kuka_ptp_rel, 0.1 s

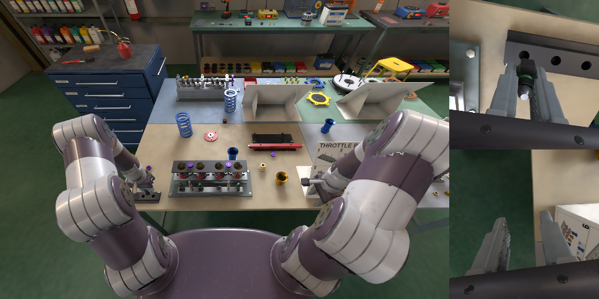R joints 38 6 41 112 1 21 44, 288 -364 935, 0 0 -100, 99 12 0, 38. L joints 29 29 41 95 -1 16 -29, 364 357 847, 0 1 -100, 1 100 1, 20. Torso joints 736. Base. Head 0 52. Camera 17 0 1604, 61 0 -79, 0 -100 0

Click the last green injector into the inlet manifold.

L: PTP_REL {A1 -0.22, A2 -3.60, A3 -1.48, A4 1.94, A5 0.06, A6 3.14, A7 0.15}
L: GRIP(0.0)
